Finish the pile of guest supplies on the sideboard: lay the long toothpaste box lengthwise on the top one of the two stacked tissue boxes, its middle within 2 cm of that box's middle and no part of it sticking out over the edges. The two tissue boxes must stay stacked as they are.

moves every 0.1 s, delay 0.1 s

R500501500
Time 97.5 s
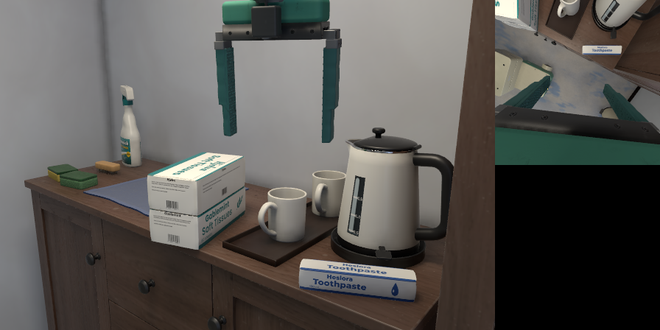C514 R509531402503600507593500464128e481469305

R502507503501503498500
R507516507502508496493
R510522510503513494500
R511524511504516492494
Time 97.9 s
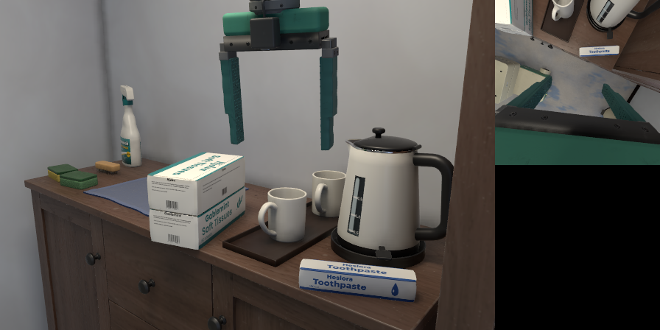C514 R511535404507599508590497457121e481470305

R511524511505517491500
R511522510505517492493
R510520509505516492500
R510520509504516491493
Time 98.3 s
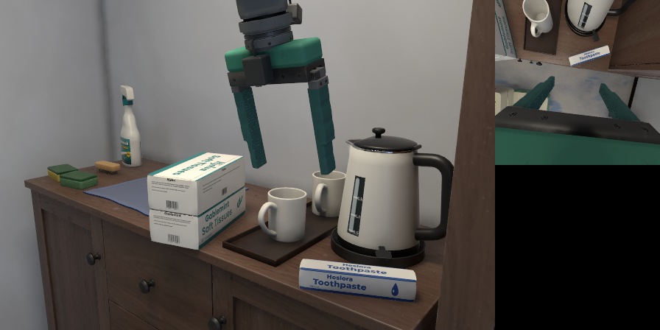C514 R516544409521597511576491435108e482474306

R509520508504517491500
R509519508505517492494
R509518507505516492500
R510518507504516491494
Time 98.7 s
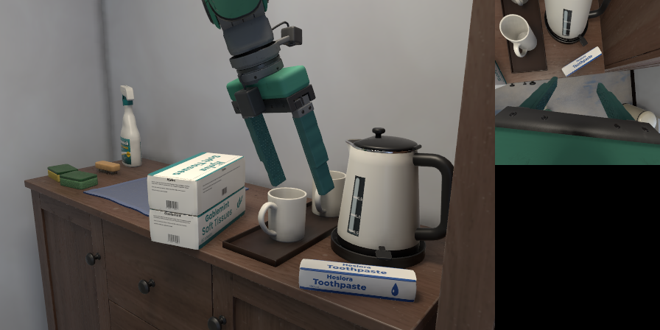C514 R520552412536593510556488418095e484478309

R509519507504517491500
R509519507504517491496
R509518506504517492500
R509518506504517492497
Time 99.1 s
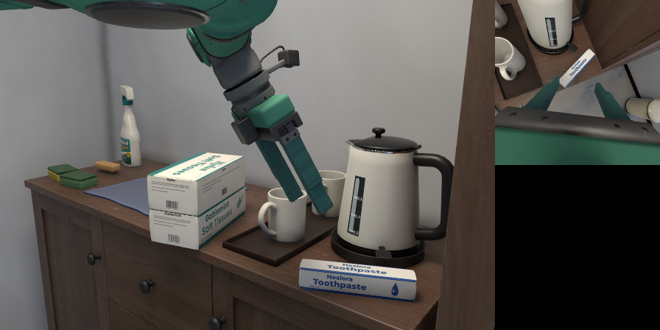C514 R524560416549587505532487406085e488485315

R509520506504517491500
R510520506504516491500
R510521506504516491500
R510522505504517492500
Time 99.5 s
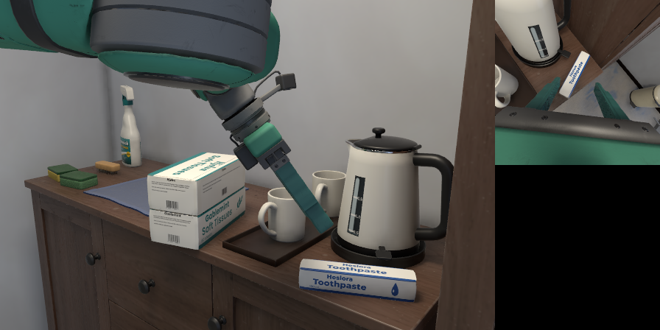C514 R528568418559580497507491401082e491495323

R510523506504517492500
R511525504504516491500e505514527
R508525506503512493500e505504526
R509522502502507496500e503504516
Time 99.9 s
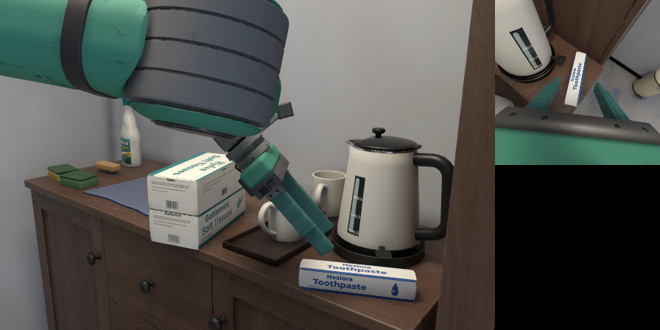C514 R532578421567573487483498402082e493504335

R507515499501503498500
R503507497
hold
hold
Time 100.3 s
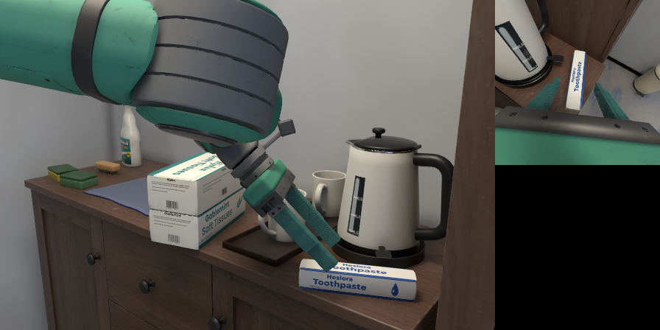C514 R534583420568572485478500403082e493506339

hold
R500501502500500500500
R502502501
R509509499
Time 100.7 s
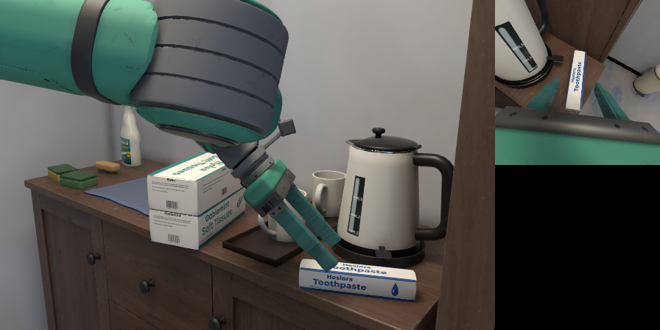C514 R534583421568572485478500402082e493506339

R515516496500500500492
R518520496
R517519496500500500497
R514517497
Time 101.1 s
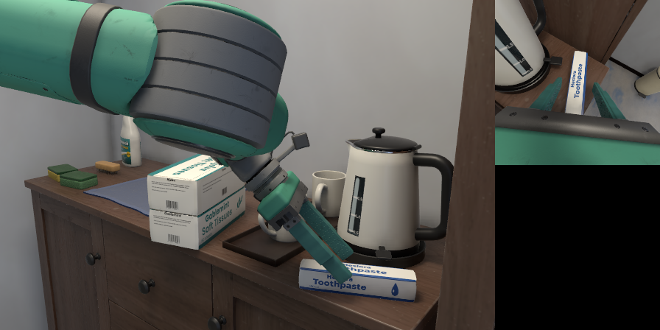C514 R541589420568572484478500403070e493509338

R511513497
R508509498
R505506499
hold
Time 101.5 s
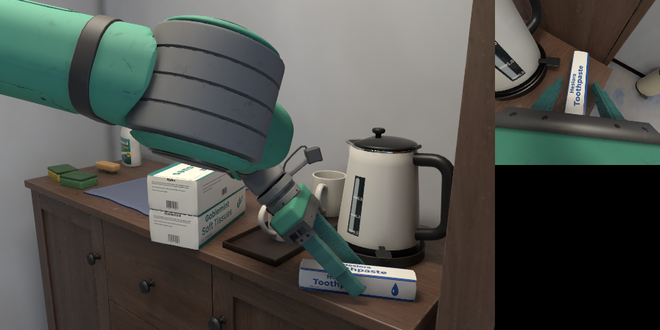C514 R545594419568572484478500403071e492511338

hold
R500501499500500500468
hold
hold
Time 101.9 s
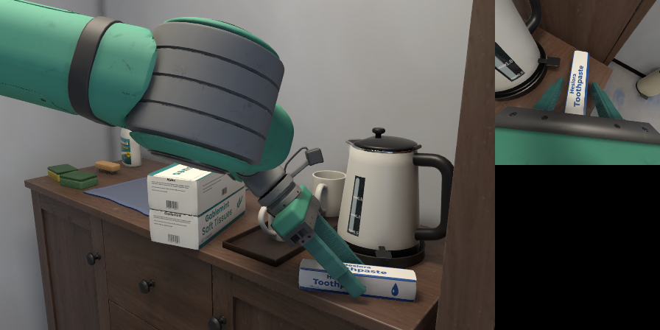C514 R545594419568572484478500403051e492512338

hold
hold
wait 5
R499493501
R498483501500499500500
